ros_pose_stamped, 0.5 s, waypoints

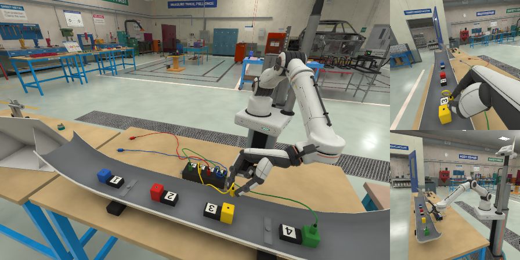R 787 215 136, 67 -18 -72, -14 -98 11, 0, tips 23 51 177, 22 82 178, 9 64 89, -14 61 79, -31 60 72. Base. Camera 1200 372 580, -68 -55 -48, -63 77 2
pose: {position: {x: 0.7871, y: 0.2148, z: 0.1358}, orientation: {x: 0.926, y: -0.047, z: 0.366, w: 0.079}}
gripper: {position: 0.0005}
thumb: {thumb_x: 0.0233, thumb_y: 0.0513, thumb_z: 0.1766}
index: {index_x: 0.0225, index_y: 0.0823, index_z: 0.1781}
middle: {middle_x: 0.0093, middle_y: 0.0639, middle_z: 0.0885}
ring: {ring_x: -0.0141, ring_y: 0.0610, ring_z: 0.0792}
little: {little_x: -0.0311, little_y: 0.0597, little_z: 0.0719}
base: {forward: 0.0000, left: 0.0000, turn_left: 0.000}

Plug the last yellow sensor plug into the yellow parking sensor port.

pose: {position: {x: 0.8153, y: 0.2197, z: 0.1276}, orientation: {x: 0.930, y: -0.040, z: 0.350, w: 0.100}}
gripper: {position: 0.0000}
thumb: {thumb_x: 0.0233, thumb_y: 0.0613, thumb_z: 0.1736}
index: {index_x: 0.0234, index_y: 0.0724, index_z: 0.1751}
middle: {middle_x: 0.0093, middle_y: 0.0639, middle_z: 0.0883}
ring: {ring_x: -0.0147, ring_y: 0.0607, ring_z: 0.0794}
little: {little_x: -0.0305, little_y: 0.0596, little_z: 0.0719}
